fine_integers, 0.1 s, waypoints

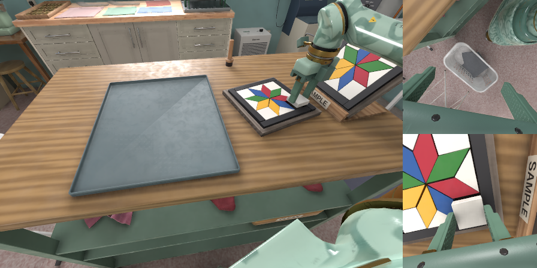R 411 -524 988, 0 -1 -100, -7 -100 1, 46. L 300 317 1082, 1 0 -100, -97 -26 -1, 110. Base. Head -28 48. Camera 161 -37 1310, 59 -31 -74, -47 -88 0
41128,-52422,98815,31335,-1127,-55,4622,29984,31710,108158,-24872,19143,-119,11000,0,0,0,-4897,8369

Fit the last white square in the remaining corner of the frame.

41131,-52370,98473,31294,-1227,-129,4234,29995,31668,108217,-24953,19080,-31,11000,-16,-8,-5,-5042,8369
